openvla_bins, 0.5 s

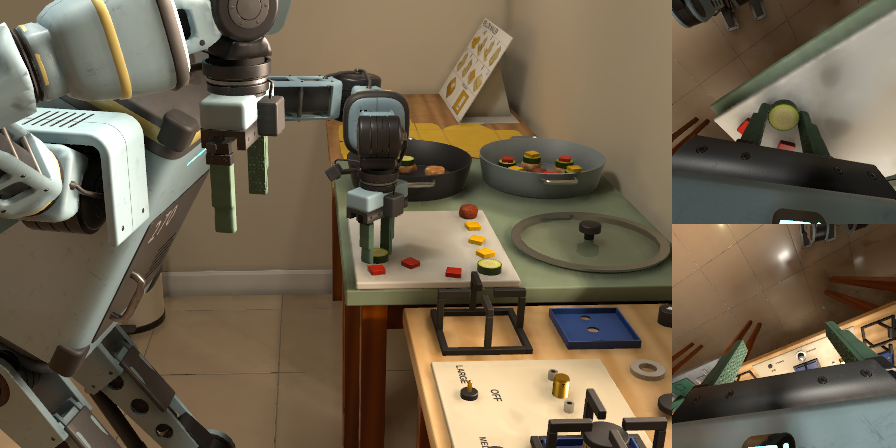R -100 -25 938, 0 93 36, 19 -36 91, 110. L 71 48 1526, 0 93 37, 66 -27 70, 41. Base. Camera 629, 0 -93 -36

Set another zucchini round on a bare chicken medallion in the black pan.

128 128 128 128 128 128 255 130 97 122 128 128 128 89 128 128 128
